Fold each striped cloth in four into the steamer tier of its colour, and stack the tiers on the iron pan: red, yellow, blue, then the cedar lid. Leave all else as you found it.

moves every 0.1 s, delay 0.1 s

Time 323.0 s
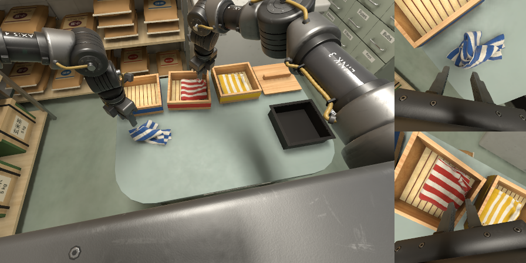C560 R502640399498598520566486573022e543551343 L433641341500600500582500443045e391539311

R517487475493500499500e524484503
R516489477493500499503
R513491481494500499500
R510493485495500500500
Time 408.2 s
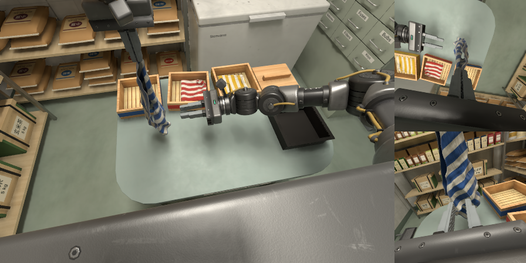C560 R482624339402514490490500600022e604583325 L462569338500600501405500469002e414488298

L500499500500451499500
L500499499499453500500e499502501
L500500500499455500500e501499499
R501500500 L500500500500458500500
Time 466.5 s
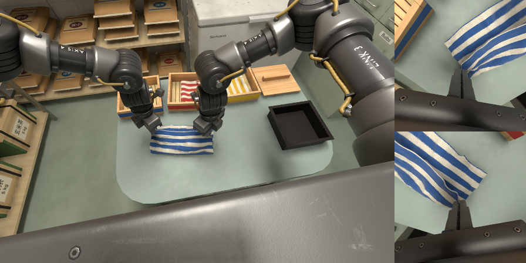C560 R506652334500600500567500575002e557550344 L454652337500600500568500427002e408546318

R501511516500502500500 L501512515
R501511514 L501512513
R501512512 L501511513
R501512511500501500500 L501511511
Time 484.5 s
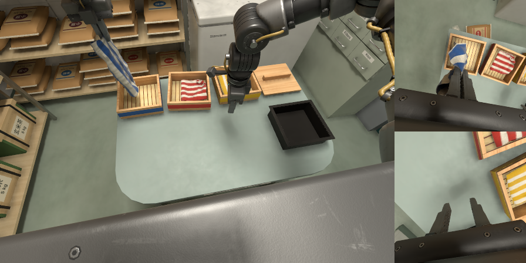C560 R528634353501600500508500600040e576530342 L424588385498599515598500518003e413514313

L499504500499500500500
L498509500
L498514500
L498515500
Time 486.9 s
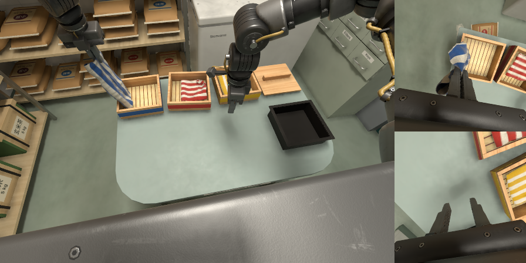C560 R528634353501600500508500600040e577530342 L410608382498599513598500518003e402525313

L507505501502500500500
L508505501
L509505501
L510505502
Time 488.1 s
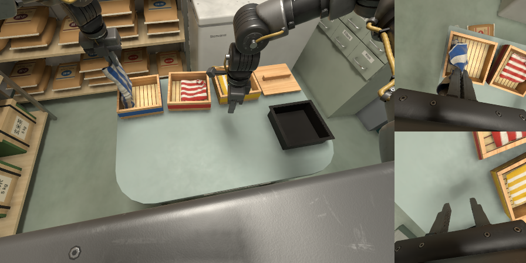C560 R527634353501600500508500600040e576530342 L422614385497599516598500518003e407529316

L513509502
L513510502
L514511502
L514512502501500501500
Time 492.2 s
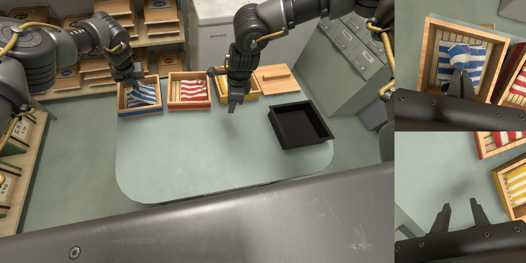C560 R528634353501600500508500600040e576530342 L429647387497598520598500518003e415554319

L491509498
L492509498
L492509498
L493509498
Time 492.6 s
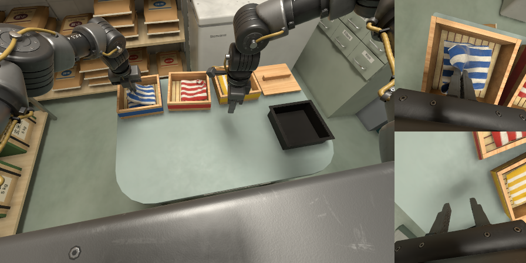C560 R528634353501600500508500600040e576530342 L426650387497598520598500518003e413556318

L493509498
L494510499
L495510499
L496510499
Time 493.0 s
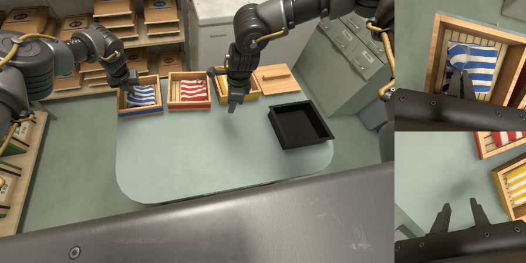C560 R528634353501600500508500600040e576530342 L423654386497598520598500518003e413559318

L496509499
L496508500
L497506499
hold
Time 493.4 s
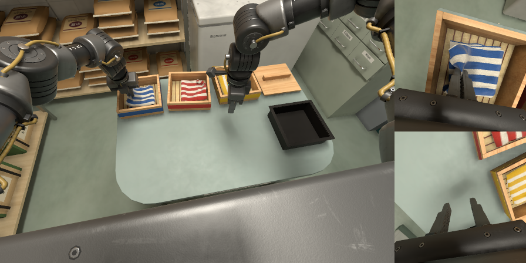C560 R528634353501600500508500600040e576530342 L422657386497598520598500518003e413562317

hold
L500500500
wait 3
L501502500501499501500
L502505501
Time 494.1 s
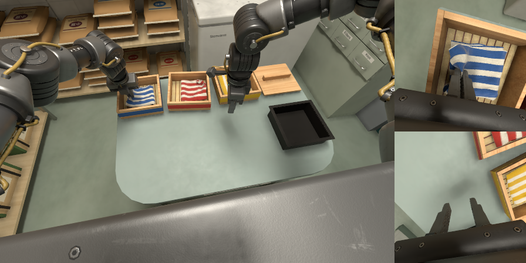C560 R528634353501600500508500600040e576530342 L422658386496598520598500518003e413562317

L502507501
L501506501
L501505501
L502504500500500500510
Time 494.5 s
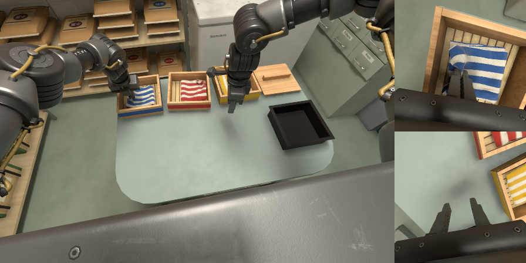C560 R527634353501600500508500600040e576530342 L422660386496598521598500519003e415564317

L500503499500500500507
L497501499500500500514
L495500499
L495500499500500500513
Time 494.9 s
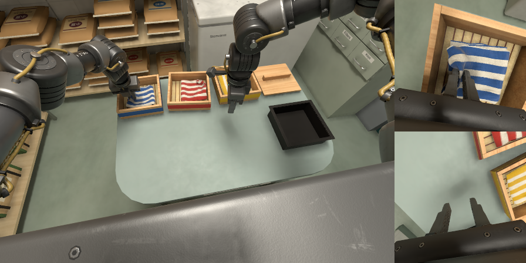C560 R527634353501600500508500600040e576530342 L422661386496598521598500519010e415565317

L495500499
L496500499
L497499499
hold
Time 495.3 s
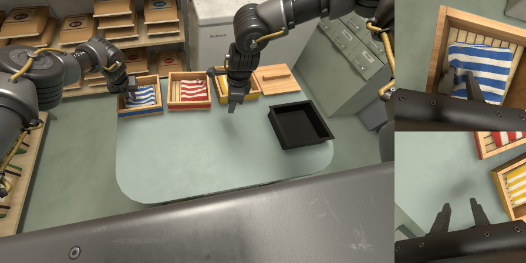C560 R528634353501600500508500600040e576530342 L420661386496598521598500519024e413564317

L498498500
L497497499
L496495499
L496494499
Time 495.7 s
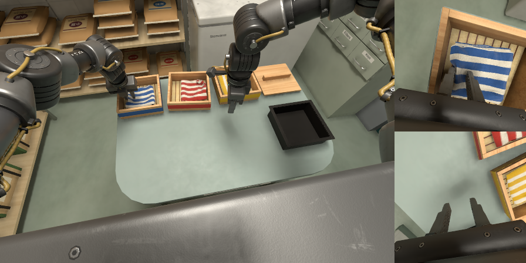C560 R527634353501600500508500600040e576530342 L419660385495598521598501519024e412563317

L497492500
L498489500
L499487500
L500485499
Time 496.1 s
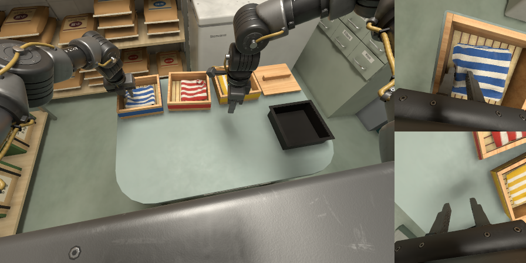C560 R528634353501600500508500600040e576530342 L418656386495598521598501519024e410561317

L500484499
L500481499
L500479498
L501477495500500500503e488478498
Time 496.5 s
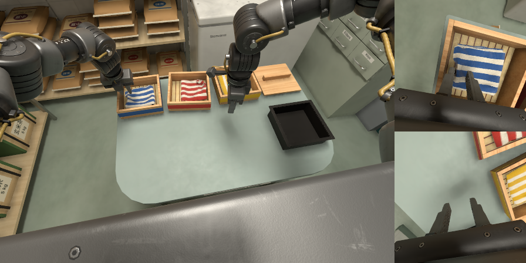C560 R528634353501600500508500600040e576530342 L418650385495598521598501519024e407556317

L502473492
L503471488500500500504
L503470486
L504472486
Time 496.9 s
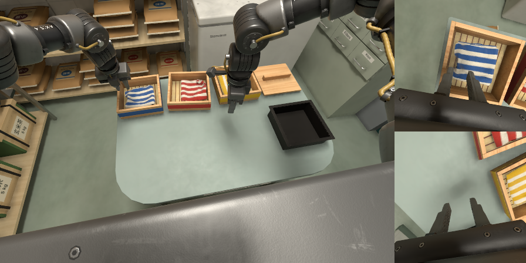C560 R527634353501600500508500600040e576530342 L419639381495598521598501519028e400546315

L503477488
L503481491
L502490494
L501495498499500500503
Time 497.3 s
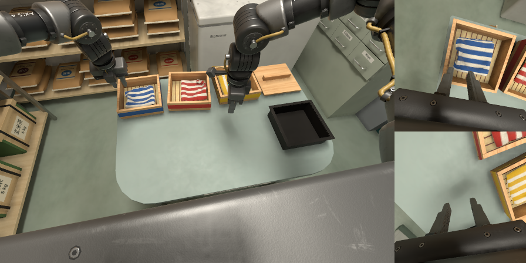C560 R528634353501600500508500600040e576530342 L420632378495598521598500519028e396541313

hold
hold
hold
hold
hold
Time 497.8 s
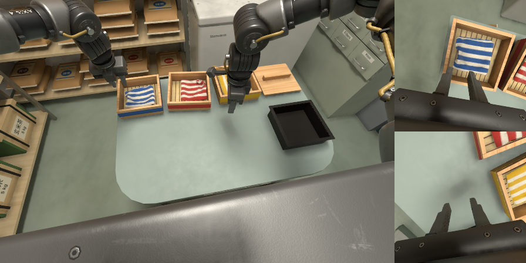C560 R528634353501600500508500600040e576530342 L420632378495598520598501519031e397541314

R495501503 L499495491499503500500
R490501506500499500497 L498488482498505500500e486486493
R485502508 L496481473497508500500e478479488
R482502509500498500500 L495479468496509500500e478478487
R481503510500498501500 L495478465495510500500e478479486
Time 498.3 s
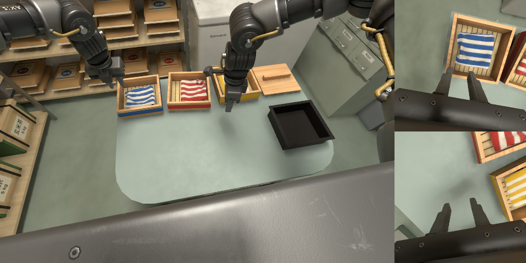C560 R524635355501600500507500600037e571531342 L419627370496598518599501512031e390534310

R479503512500498501500 L495477464495511500500
R478503513500498500500 L495479465495512501500
R476503513500498500500 L494481465495512501500
R475503514500497500500 L493485466495513501500
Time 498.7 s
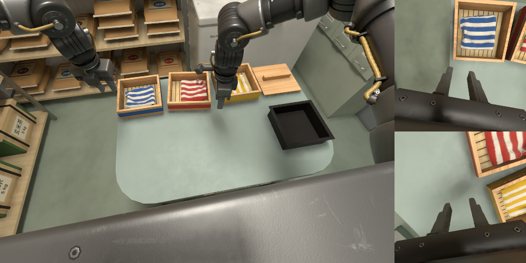C560 R515636360500600499504501600037e563533344 L418619357498599513600502497031e381527304

R475504514501498500497 L493486466496514500500
R475503514501498500500 L493488466496516500500
R476503514501498500496 L492488466496517500500e482486482
R476503514500497501500 L492490465496518501500
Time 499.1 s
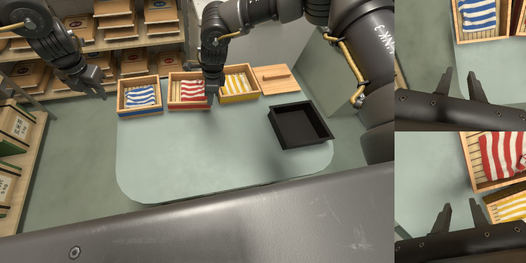C560 R506637365500600500501500600033e553535344 L415614344500600508598502478031e374523297

R476504513 L492490465497518501500
R478503513500498500500 L492491466497518500500
R480503512501498500500 L492491468497518500500
R482503511501498500500 L492492471497517500500
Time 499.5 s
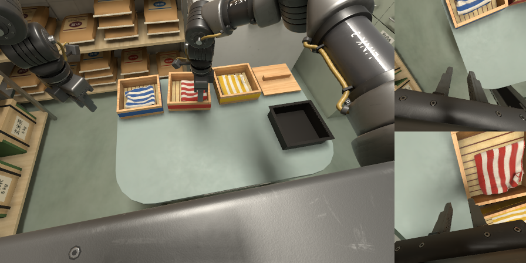C560 R497639370500600499498501600033e542538343 L412610331500600505590502456031e367519290

R484503509500498500497 L493493474497515500500
R487501508 L495494479497512500500
R490501506 L496496484498510500500
R494501503 L498498490
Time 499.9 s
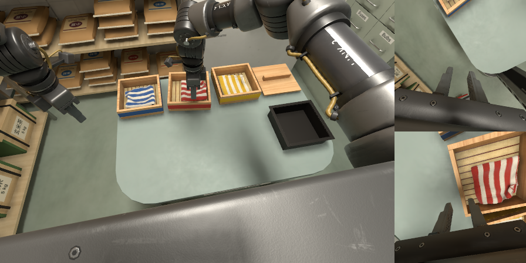C560 R492640373500600499496501600030e536541341 L409608322501600501580500439031e364518285

hold
hold
hold
hold
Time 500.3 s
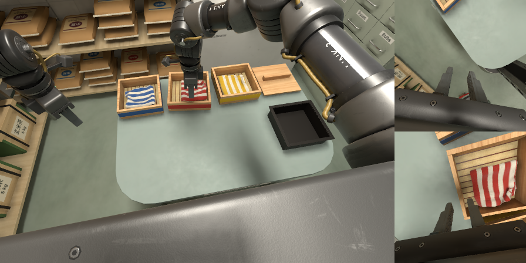C560 R490640374500600500496500600030e535541341 L409607320501600501577500437031e363518285

hold
hold
R499504500
R498508500
R496513499501499500500
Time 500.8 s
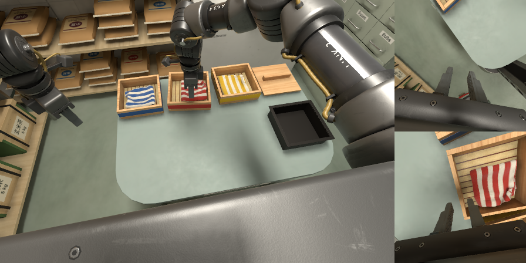C560 R490641374500600500496500600030e534542341 L409607320501600501577500437031e363518285

R495514499
R495516499
R496516499
R497516499
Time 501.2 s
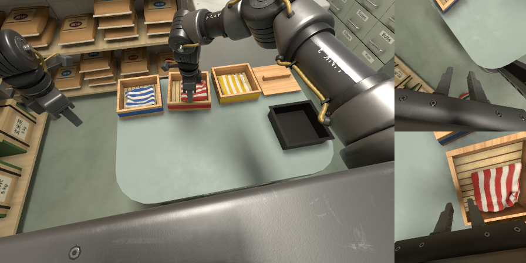C560 R489646374500600500495500600030e532547340 L409607320501600500577500437031e363518285

R498516500
R498516500
R499515500
R500515499
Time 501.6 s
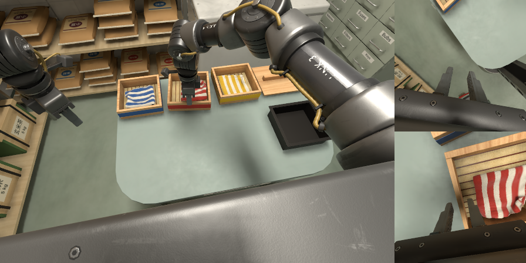C560 R488652374500600500495500600030e530552339 L409607320501600500577500437031e363518285

R500516500e499517498
R500516500e500519498 Le502496500
R500516500e498519497
R501513500
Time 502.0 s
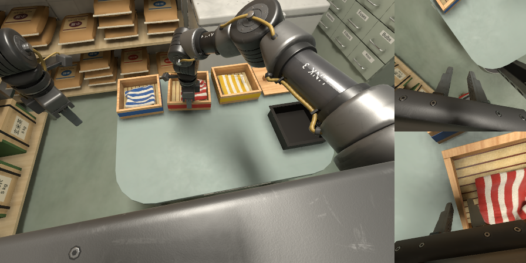C560 R488657374500600500495500600030e529556339 L409607320501600500577500437031e363517285

R500513500
R500510500
R499508500
hold
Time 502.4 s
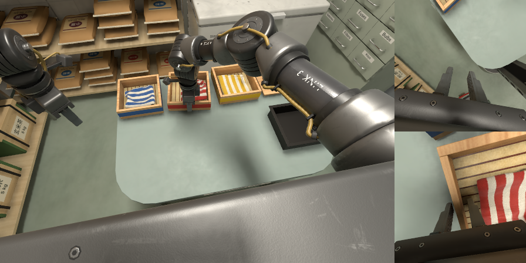C560 R488663374500600500495500600030e528562338 L409607320501600501577500437031e364517285

R500502500
hold
R501500500500500500490
hold
hold
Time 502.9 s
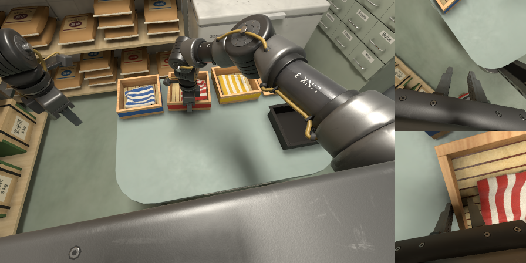C560 R488663374500600500495500600023e528562337 L409607320501600500577500437031e363517285

hold
R500500500500500500491
hold
hold
